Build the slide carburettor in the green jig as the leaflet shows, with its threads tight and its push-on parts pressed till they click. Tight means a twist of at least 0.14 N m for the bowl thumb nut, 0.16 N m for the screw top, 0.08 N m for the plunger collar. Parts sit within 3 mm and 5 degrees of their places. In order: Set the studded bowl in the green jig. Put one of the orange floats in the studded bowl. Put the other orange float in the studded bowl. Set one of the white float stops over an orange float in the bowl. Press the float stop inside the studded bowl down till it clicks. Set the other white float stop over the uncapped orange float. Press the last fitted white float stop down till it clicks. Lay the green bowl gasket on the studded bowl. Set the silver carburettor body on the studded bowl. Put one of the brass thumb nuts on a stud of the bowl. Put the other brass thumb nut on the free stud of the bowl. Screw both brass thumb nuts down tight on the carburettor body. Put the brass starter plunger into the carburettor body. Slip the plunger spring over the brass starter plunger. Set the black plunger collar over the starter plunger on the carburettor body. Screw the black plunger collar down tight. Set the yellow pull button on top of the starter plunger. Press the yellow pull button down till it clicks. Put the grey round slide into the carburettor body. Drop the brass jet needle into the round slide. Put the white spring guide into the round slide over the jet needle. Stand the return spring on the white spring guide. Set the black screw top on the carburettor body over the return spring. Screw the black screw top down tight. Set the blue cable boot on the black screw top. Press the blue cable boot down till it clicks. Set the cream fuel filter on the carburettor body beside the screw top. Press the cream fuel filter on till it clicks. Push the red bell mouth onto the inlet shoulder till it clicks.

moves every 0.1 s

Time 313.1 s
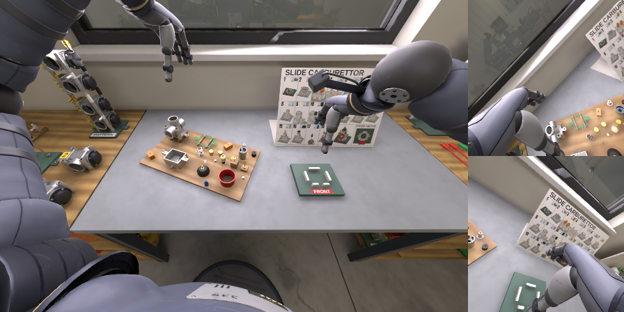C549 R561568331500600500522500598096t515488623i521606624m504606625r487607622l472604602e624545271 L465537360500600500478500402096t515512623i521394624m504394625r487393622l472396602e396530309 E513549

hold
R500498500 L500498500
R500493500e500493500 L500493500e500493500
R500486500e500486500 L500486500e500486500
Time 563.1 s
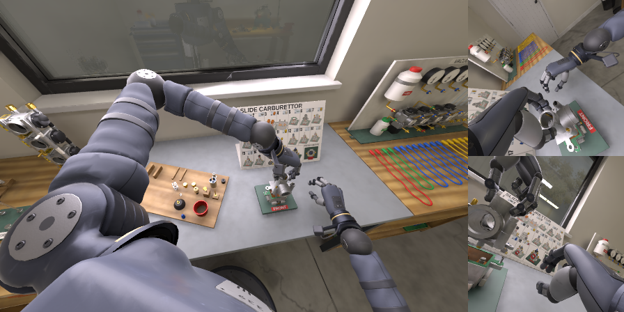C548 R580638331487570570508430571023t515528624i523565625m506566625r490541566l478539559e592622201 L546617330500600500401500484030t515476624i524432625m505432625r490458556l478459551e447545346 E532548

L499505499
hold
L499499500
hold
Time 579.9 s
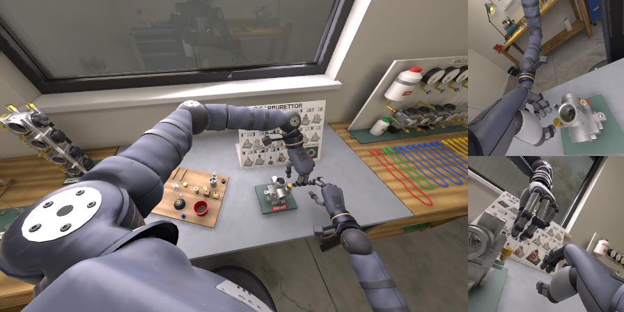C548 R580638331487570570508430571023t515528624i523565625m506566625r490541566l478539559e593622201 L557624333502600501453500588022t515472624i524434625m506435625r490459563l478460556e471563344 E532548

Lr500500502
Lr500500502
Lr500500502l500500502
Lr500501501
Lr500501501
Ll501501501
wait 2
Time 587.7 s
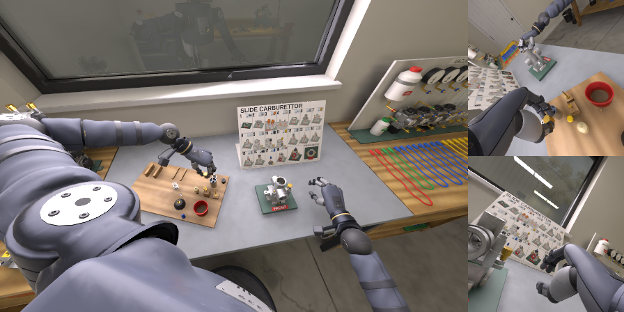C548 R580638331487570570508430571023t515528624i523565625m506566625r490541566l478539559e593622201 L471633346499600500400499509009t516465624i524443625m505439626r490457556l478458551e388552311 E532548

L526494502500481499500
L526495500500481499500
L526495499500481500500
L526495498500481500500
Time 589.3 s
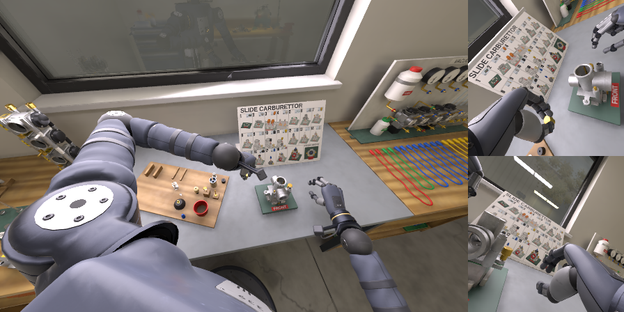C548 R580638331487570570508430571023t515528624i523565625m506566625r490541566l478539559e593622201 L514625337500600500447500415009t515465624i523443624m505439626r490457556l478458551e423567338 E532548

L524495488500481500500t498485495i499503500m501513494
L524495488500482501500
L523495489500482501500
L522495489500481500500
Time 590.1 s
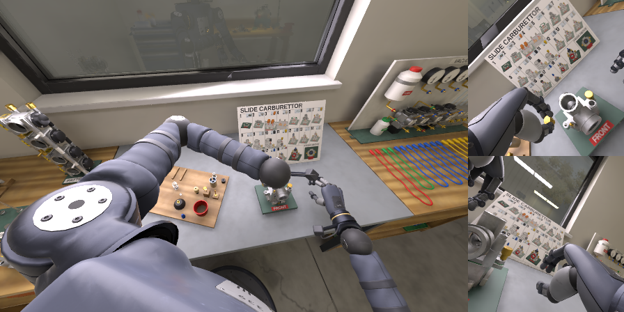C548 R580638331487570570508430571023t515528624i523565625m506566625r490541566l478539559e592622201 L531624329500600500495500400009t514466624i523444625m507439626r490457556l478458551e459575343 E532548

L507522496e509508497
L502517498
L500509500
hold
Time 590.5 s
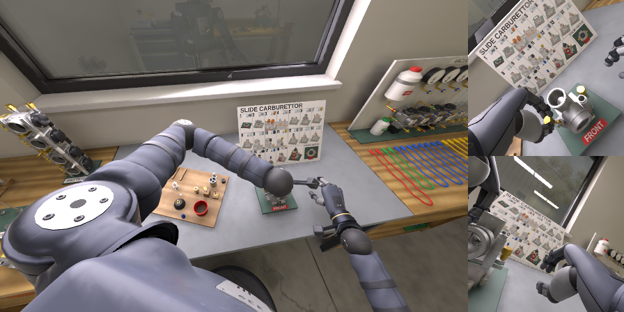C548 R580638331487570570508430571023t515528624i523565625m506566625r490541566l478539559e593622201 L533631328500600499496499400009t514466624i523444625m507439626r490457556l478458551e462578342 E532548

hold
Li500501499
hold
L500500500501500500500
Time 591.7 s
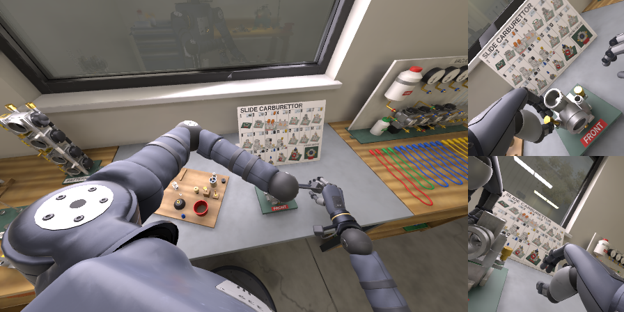C548 R580638331487570570508430571023t515528624i523565625m506566625r490541566l478539559e593622201 L535631328496600504496504400010t514466624i524444624m507439626r490457556l478458551e466578341 E532548

hold
L500500500
L500501500499500501500t500485495m499514493e503493502
L500502500e505491502
L501502500500500501500e504492502
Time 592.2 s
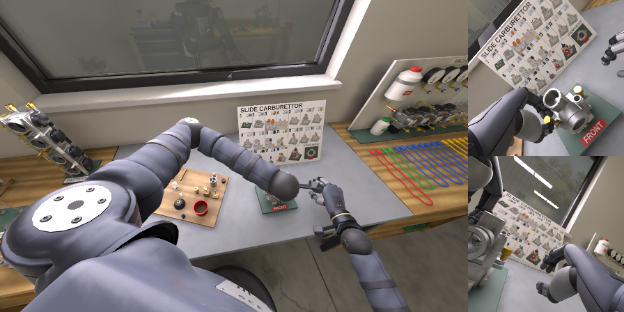C548 R580638331487570570508430571023t515528624i523565625m506566625r490541566l478539559e593622201 L535632328495600503496503400010t515466624i524444624m507439626r490457556l478458551e467576342 E532548

L500503500e502496501
L500503500
hold
L500502500
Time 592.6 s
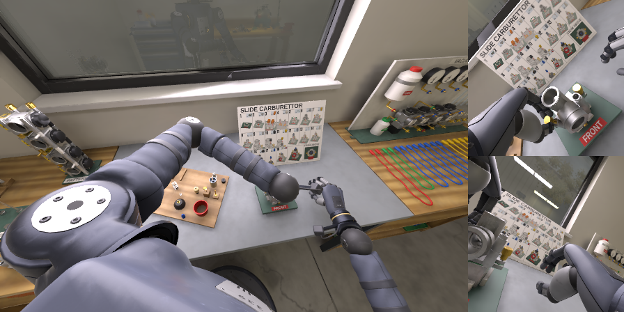C548 R580638331487570570508430571023t515528624i523565625m506566625r490541566l478539559e593622201 L535633328495600503496503400010t515466624i524444624m507439626r490457556l478458551e468575342 E532548

L500501500500503500500
L500500500500506500500
L500500499500511500500
L500500499500515500500
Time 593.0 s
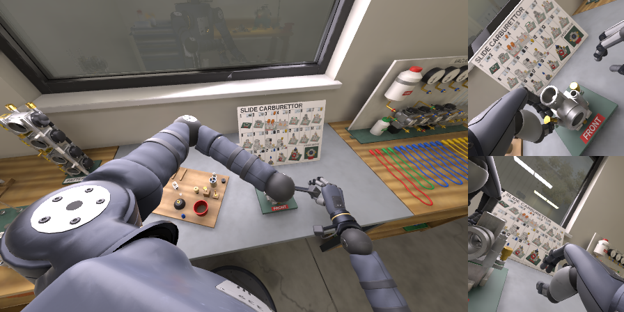C548 R580638331487570570508430571023t515528624i523565625m506566625r490541566l478539559e593622201 L535633328495600503487503401010t515466624i524444624m507439626r490457556l478458551e465574343 E532548

L500500499500517499500
L499500499500517500500
L499500499500516500500
L500501499500515500500
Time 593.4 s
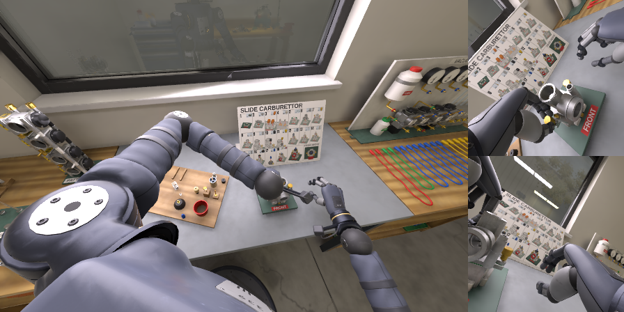C548 R580638331487570570508430571023t515528624i523565625m506566625r490541566l478539559e593622201 L534633327496600504463503407010t515466624i524443624m507439626r490457556l478458551e459571344 E532548

L500501500500510500500
hold
hold
hold
hold
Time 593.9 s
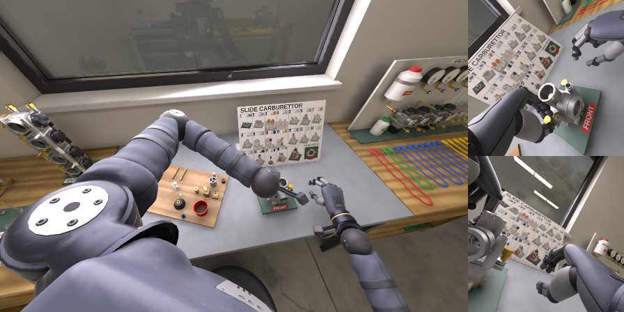C548 R580638331487570570508430571023t515528624i523565625m506566625r490541566l478539559e593622201 L534633327497600505456503410010t516466624i524443624m507439625r490457556l478458551e456570344 E532548

L499500500500496500500
L499500501500492500500
L500500501500490501500i500501500m499514493
L500500501501489501500
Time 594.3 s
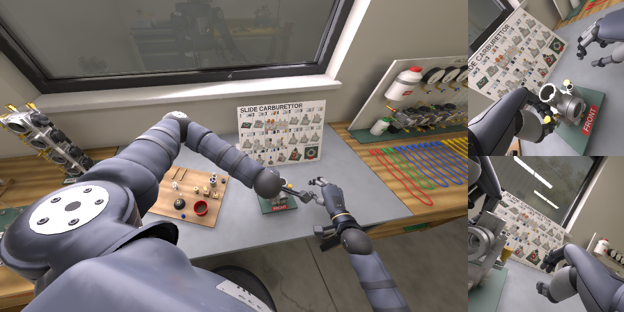C548 R580638331487570570508430571023t515528624i523565625m506566625r490541566l478539559e593622201 L534633328497600504464502407010t516466624i524443624m507439625r490457556l478458551e458572344 E532548

L500500501501489500500
L500500501500490500500
L500500501500491500500
L500500501500491500500
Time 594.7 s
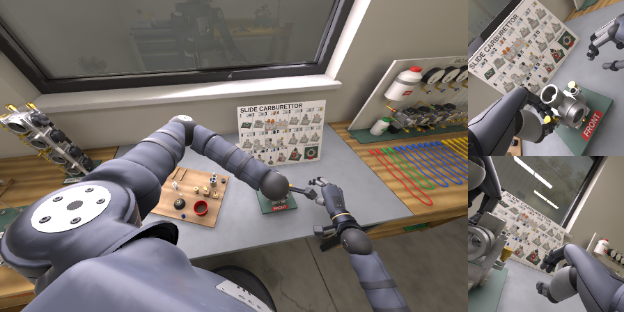C548 R580638331487570570508430571023t515528624i523565625m506566625r490541566l478539559e593622201 L534633328496600504478503402010t516466624i524443625m507439625r490457556l478458551e462574343 E532548

hold
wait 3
L500500501
hold
hold
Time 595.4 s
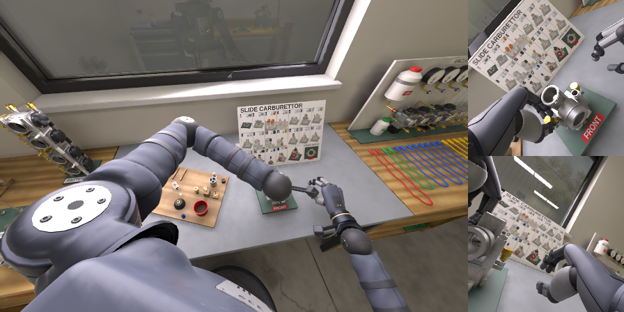C548 R580638331487570570508430571023t515528624i523565625m506566625r490541566l478539559e593622201 L534633328496600503483503402010t515466624i524443625m507439625r490457556l478458551e463575343 E532548

R497494500499499500500 L500500501500499500500t499492498i499500500m499507497
R495489501499498500500 Lt500501500i500501500m500501500
R494490501497494499500 Lt500501500i500498500m500498500
R494495501494490499500 Lt500502500i500497500m501497500
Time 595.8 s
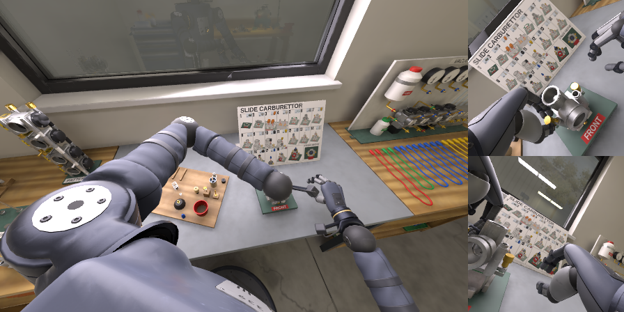C548 R578635331483572567503432574023t515528624i523565625m506566625r490541566l478539559e597620202 L535633328496600503484503401013t516468625i524442625m506437626r490457556l478458551e463575343 E532548

R493496502492486498500 L499501500501499498500t500503500i500495500m500496500
R490496502491485498500 L499501499503498495500t500503500i500496500m500496500
R488495502491484498500 L498502499504497493500t500503500m500498500
R487495501491484498500 L497501499504496492500i500498500r500502504l500501503
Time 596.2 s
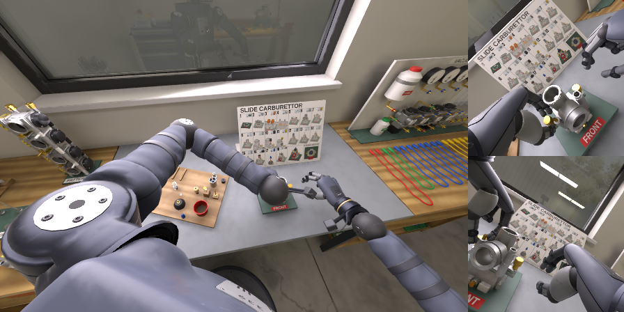C548 R573634331473580554486441580023t515528624i523565625m506566625r490541566l478539559e616602211 L534633328502600507487507401020t515471625i524438625m507434626r490457556l478458551e462577342 E532548

R492495501492488499500 L497501500503496492500i500498501m500501500r500501503
R495497500494492499500e518461522 L499501499503497493500r500502507l501502506
R489497500496492500500e512463524 L499501498503498494500r500500504l500501503
R485497501497491501500 L499501498503498495500i500499500r500500504
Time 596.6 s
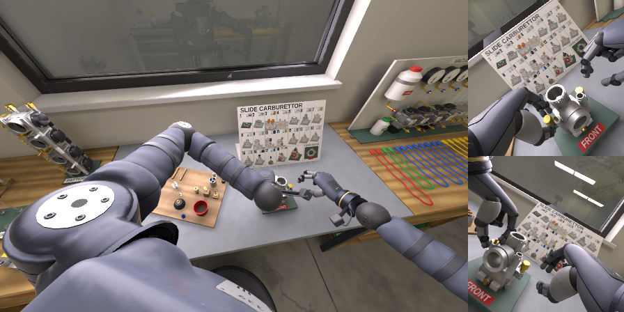C548 R569632331466584542472449581023t515528624i523565625m506566625r490541566l478539559e625583222 L534634328513598512493513401022t515472625i524435626m507434626r490459562l478460556e460579342 E532548

R495497502496493499500e508435541 L499501500502498495500r500500502l500500502
R501498502495494497500e501429542 L498501500503497493500r500500502
R496497501494491498500e490431546 L497501499504496492500
R492497501492488498500e480439547 L497502498504496491500r500501501l500500502e497505498
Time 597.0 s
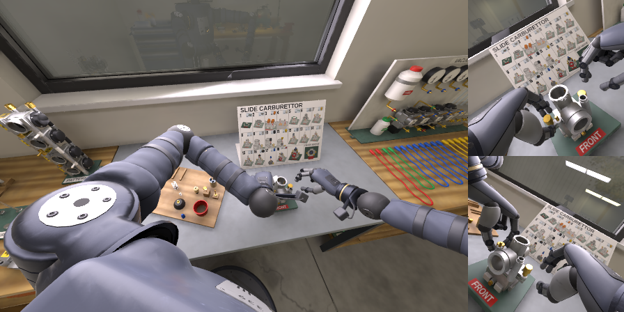C548 R567630332464588532462455581023t515528624i523565625m506566625r490541566l478539559e625555240 L533634328522596518499519402022t515472625i524435626m507435626r490458564l478460558e458581341 E532548

R490496501491486497500e472447545 L498502499504496491500r500501501
R488495501490485497500e467455542 L499501500504496491500l501500501
R487496501490484498500e468469535 L498502499503497493500r500501501
R487496502490485498500e474483526 L499501499503498495500
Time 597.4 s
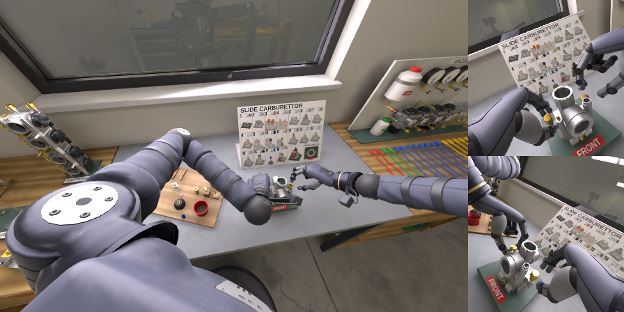C548 R563629332462592514445466576023t515528624i523565625m506566625r490541566l478539559e613537257 L533635328531592524506523403022t515472625i524435626m507435626r490460565l479460559e457584340 E532548

R489497502491486498500e480493519 Lr500500501
R491499501493489498500e485499515 Ll500501501
R494502501495492499500e490504511
R495506500497496499500e495507507
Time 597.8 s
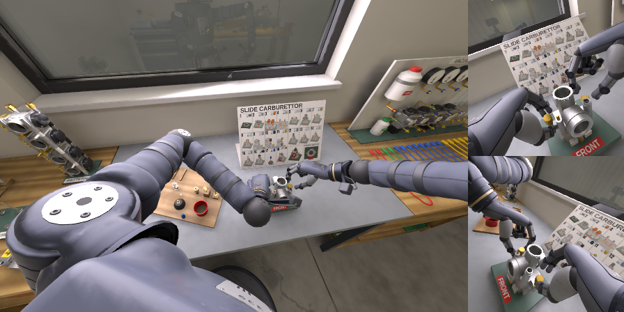C548 R559629332464593498432475569023t515528624i523565625m506566625r490541566l478539559e606536264 L533635328533591525507524403022t515472625i524435626m507435626r490460566l479461560e457584339 E532548

R498511500e500510502
R499512499500499500500e502513501
R501510500500498501500e503513499
R500507501500496500500e500510501
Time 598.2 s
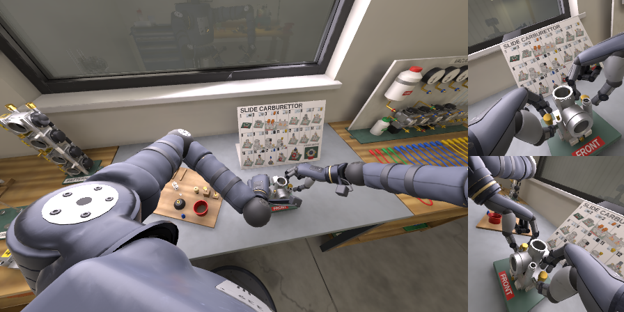C548 R558634332464593496429476567023t515528624i523565625m506566625r490541566l478539559e606541265 L533635328533591525507524403022t515472625i524435626m507435626r490460566l479461560e457584339 E532548

R500504501500493500500e498510503
R499502500500489500500e496511505
R500500501500486500500e495513505
R500500501500484500500
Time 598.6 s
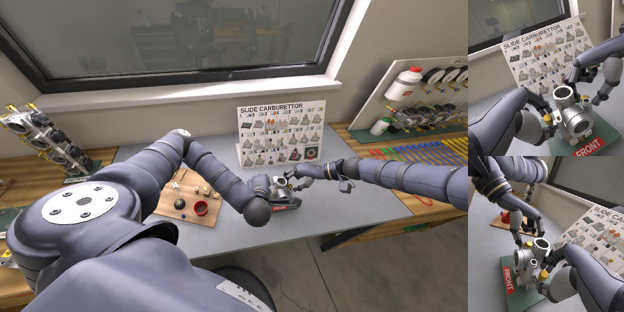C548 R558635332465593490419476554023t515528624i523565625m506566625r490541566l478539559e605546266 L533635328533591525507524403022t515472625i524435626m507435626r490460566l479461560e457584339 E532548

R500500501500485500500e491516508 Le501500500
R499500501500486500500
R499500501500489500500e493514506 Le500500500
R500500500500492500500
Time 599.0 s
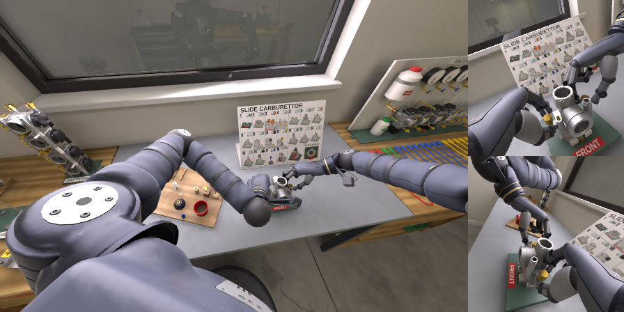C548 R558634332468593484411476539023t515528624i523565625m506566625r490541566l478539559e601552270 L533635328533591525507524403022t515472625i524435626m507435626r490460566l479461560e457584339 E532548

hold
hold
hold
hold
R499499500500491500500t500505500i501496500m500496500e493512505 L500500500500491500500t500498500i500502500m500501500
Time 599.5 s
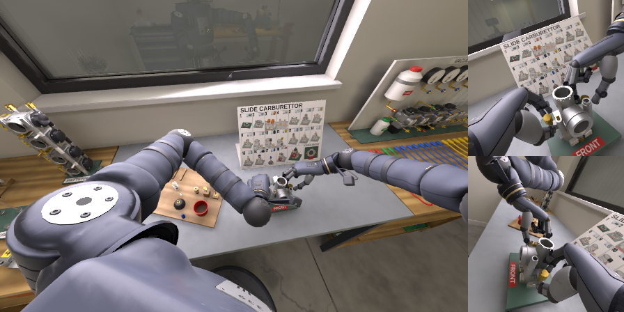C548 R558635332468593483410476536023t515528624i523565625m506566625r490541566l478539559e600553270 L533635328533591525507524403022t515472625i524435626m507435626r490460566l479461560e457584339 E532548

R499499500500484500500 L501500499499484500500t501484496i499509498m499508497r500500498l500499499e529494501
R500501500500499500500t500505500i500496500m500495500e503507497 L501500500500499500500t500495499i499503499m500503499r500500499e518474510
R501501499500522500500t500504499m500498499 L499499503501521500500t502477491i498512496m499512495r500500498l500499498e486463515
R501500497500537500500t502517494i498492497m500493497r500500498l501501498 L497499503500537500500t504467484i497516494m499515493r500500497l501500497
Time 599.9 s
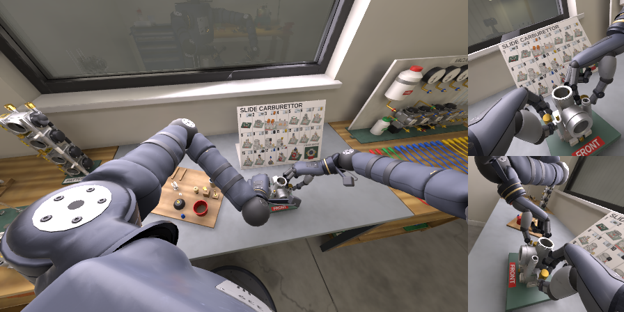C548 R558635332467593486413476544014t515533624i524562626m506562625r490541566l478539559e602555268 L533635328535591522499524403011t516466623i523440624m506440624r490460565l479460558e461577342 E532548

R500499496500544500500t503528488i498486495m500488494r500500497 L497499503500544500500t505460478i497519492m499518491l501500497e442459509
R500499497500546500500t504531485i497483493m499484492l501501497 L497499504500546500500t504462479r500500497
R499499497500545500500r500500497 L498499504500545500500t503465481m500517492r500500497l500500498e446462497
R499499498501543500500t505530486i497483493m499484492r500500497l500500498 L500499504500544500500t502468484i498516494m500515493l500500498e457468494
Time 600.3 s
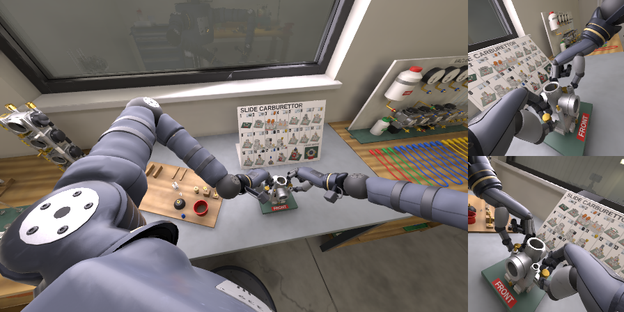C548 R558635331465593508458476587010t514536623i523561625m505561624r490541562l479540556e617549254 L533635328541591497441524423009t517464623i523440624m504440624r490460561l479460555e438561344 E532548

R499499498501542500500t505528487i497484494m500485493l500500498 L500499504500544500500t500473488i498514495m501513495r500500497l500500498e465478492
R499499498500533500500t504525489i498485494m500487494r500500497l500500498 L500499504500534499500t499477490i498511496m501510496l500499498e476491493
R500499499500517500500t504522492i497488496m500490496l500501498 L500499503500517499500t498481493i498508497m501508497r500499497l500499498e489497497
Rt503518493i498490496m500491496r500501497l500501498 L500499501t498485495i499506498m500506498l500499498
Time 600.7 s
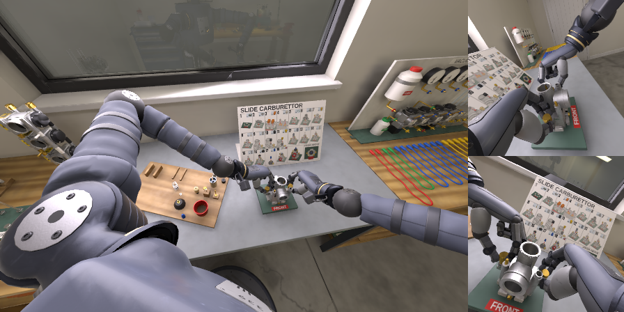C548 R558635331471593521493476597010t515536623i524561625m505561624r490540559l479540553e622555247 L533635328537591481416523451010t517465623i524440625m505440624r491459558l479459553e429555342 E532548

Rt503513495i498492497m501493497r500501497l500501498 Lt497489496i499504498m501505498l500499498
Rt502508498i499494498m501496499l500501498 L500499500501501499500t497490497i499503499m501504499r499499499
Ri499493498m501495498r500501498 Lt497490497l500499499
Rl500501499 Lt498486495i499506498m500507497r499498499
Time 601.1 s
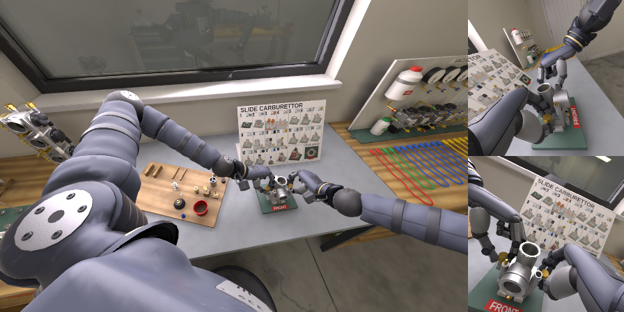C548 R558634331471593521493476597012t515534624i524561625m506561625r490542556l478542551e622555247 L533634328537591482416524451012t516466624i524440625m506438625r490458556l478458551e428555342 E532548

R500499500i499494498m500496498r499501499 L500499501500500500500t498483493i499507497m499509496
Rr499501499 Lt498483494i499507498
Rt501509497i498495498 Lt498483494
Rt501508498 Lt499479491i498509497m500511495
hold
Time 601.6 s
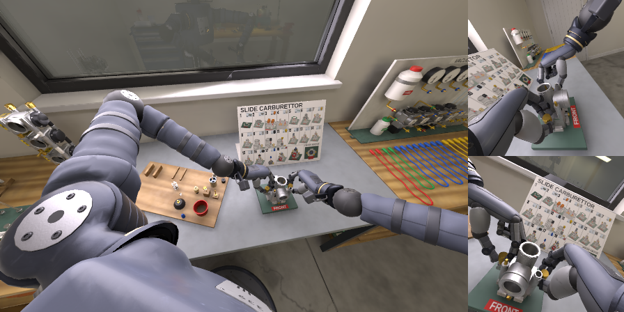C548 R558634331471593521493476597012t515534624i524561625m506561625r490543556l478542551e621555247 L533634328537591481416524451011t516465624i524440625m505439625r490457556l478458551e428555342 E532548

R500498500t501510497i499493498 Lt499479492m500511496
Rt501511497m500495498 Lt498481493
Li498508497m500510496
Lt498483494i499507498m500509496
Rt501510497m500496498 Lt498485495i499506498m500508497
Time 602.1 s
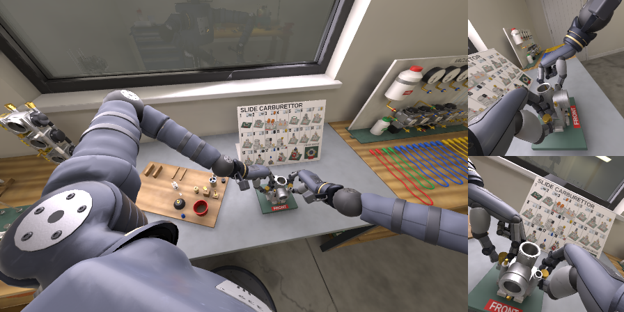C548 R558634331471593521493476597012t515534624i524561625m506561625r490543556l478542551e621555247 L533634328537591482416524451011t516466624i524441625m506439625r490457556l478458551e428555342 E532548

Rt501507498i499495499m500497499 L500500501500499500500t498489497i499504499m500506498
R500499500501496500500t500502499i500498499m500499499 L499500500500495500500t499496499i499501499m500502499
R500499501500489500500t500499500i500501500m500501500 L500500500500490500500t500501500i500499500m500499500
R501499502500477500500t500498500i500502500m500502500 L500500499500477500500t500502500i500498500m500498500e500522498
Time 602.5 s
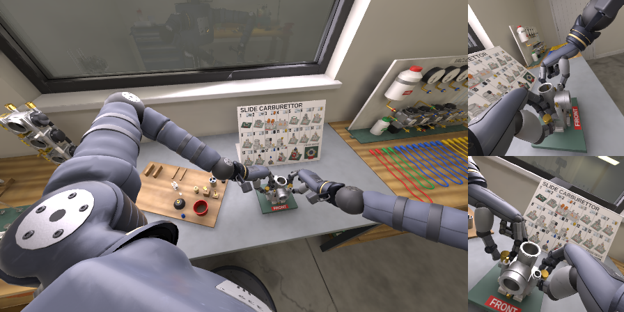C548 R558634331469593518482476595015t515532624i524562625m506562625r490543556l478542551e621554248 L533634329539591486422524442014t516468624i524439625m506438625r490457556l478458551e428556342 E532548

R501499503500465500500t500498500i500503500m500503500 L500500498500465500500i500498500m500497500
R502500503500459500500 L499501496500459500500t500500499m500498500e528535503
R501500503500458500500m500501500e480501526 L500500496500458500500e545535504
R501501503500457500500 L502500497500457500500e556537501
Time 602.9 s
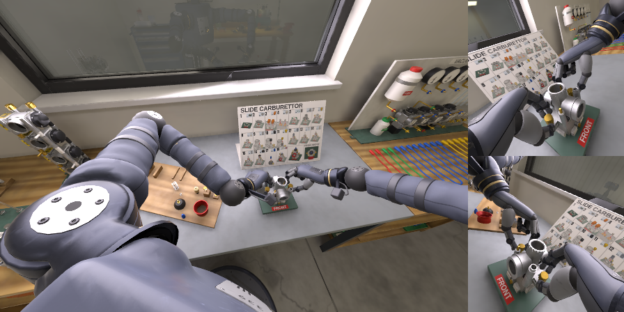C548 R558634332464593498432476569020t516530624i525564625m506564625r490543556l478542551e615548257 L533634328540591509468523408018t515469624i524437625m506436625r490457556l478458551e439570342 E532548

R500501502499455500500e470528530 L503500496501455501500
R499499501499464500500r500500501 L502500496501464501500
R500501499499482500500r500499502l500499501 L500500497500482500500
Rr500498502 L500500499500495500500
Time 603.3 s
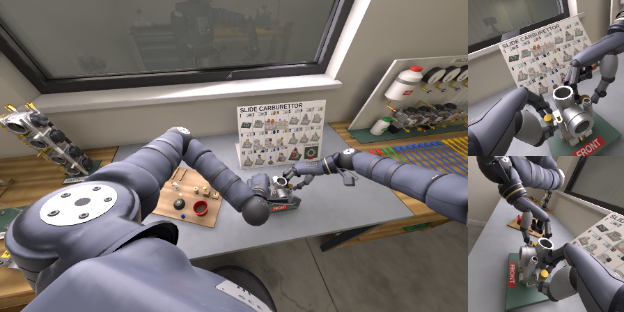C548 R558634332468593483410476536019t516530624i525564625m506564625r490542557l478542551e604557266 L533635328533591524507523403018t515470623i524437625m506436625r490457556l478458551e457583340 E532548

Rt499499500i499500500r500499504l501497503
Rl501498505
Rr500500503
Rr500500502
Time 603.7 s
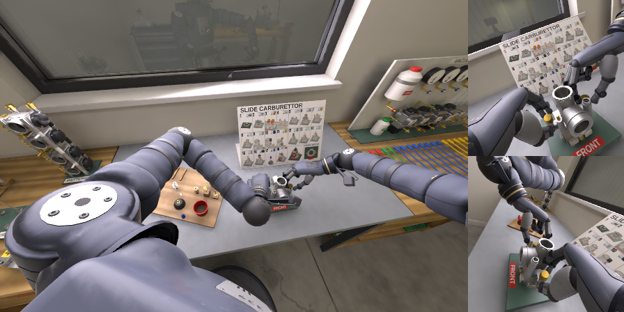C548 R558634332468593483410476536020t515529624i524564625m506564625r490541561l478539556e604557267 L533635328533591525507524403018t515469623i524437625m506436625r490457556l478458551e457583340 E532548

R500501500r500500502l501500502
R500501500m500501500r500500502 L500499499
Rr500500502l500500502
Rr500500502l500500502
Rr500500502
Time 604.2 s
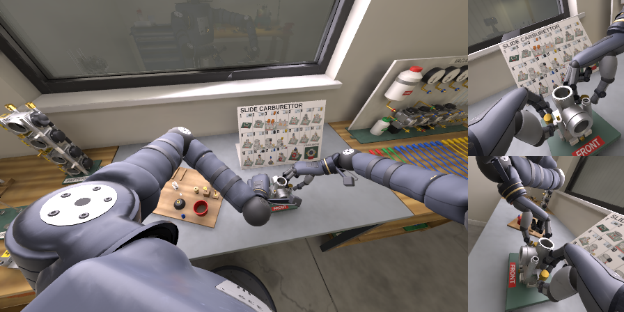C548 R558635332468593484410476537020t515529624i524564625m506565625r490541564l478539558e604558267 L533634328533591524506524403018t515469623i524437625m506436625r490457556l478458551e458583340 E532548

R499500500500498500500t500504500i500496500m500497500r500499502e499505500 L500500500500498500500t500499501i500503500m501503500r500503510l501503509
R499500501500490500500m500496500e489514507 L501500499500490500500t500498501
R499500501500485500500 L502500498500485500500t500498501i500499500e531494500
R500501500500501500500t501511496i499495498m500497498r500500499 L501500500500501500500t501484494i498508497m499507496r500499501l500500501e517474509
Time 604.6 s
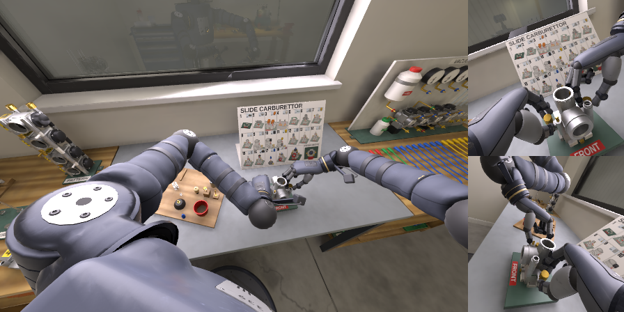C548 R558635332470593480406476525015t515531624i524561625m506562625r490540566l478539559e600562269 L534635327530591528518523404015t515469625i524438625m507438625r490460565l479461559e464583340 E532548

R501501498499523500500t503526489i498489495m499490495r500500497l501500498 L499500503501523500500t504468485i497516493m499515492r500500497l500500497e483463515
R502499496500538500500t504532485i497485494m499487493 L497500503500537500500t505464481i497518493m499518491l501500497
R500498496500544500500t504533483i497482492m499483491r500500497l501501497 L497499503500544500500t503467483i498514494m499516492r500500497l501499497e441459509
R500498497500545500500t505534482i497480491m500482491r500500497 L497498504500546500500t502467483i497515494m499517492r500500497l501499498
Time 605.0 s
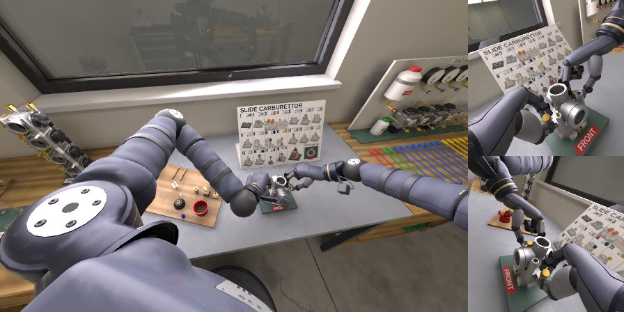C548 R558635332465593492422476558010t515536623i523561625m505562624r490540563l479539557e614555257 L534635328538591516482524405009t517465623i523442624m507439624r490460563l479461557e450567345 E532548

R499498498501544501500i497479491l501500498 L498498504500545500500t501469485l501500498e446462497
R499499498501543500500t504532484i497481492m500483492r500500497l500500498 L499499504500544500500t500473488i498510496m500514494r500499497l500500498e456471493
R499499498500543500500t504528487i497483494m499485494l500500498 L500499503500543500500t499477490i499509497m499512495l500500498e463482492
R500499498500532500500t503525489i497485494m499487494r500501497l500500498 L499498503500532499500t498480492i499507498m499510496r500499497l500500498
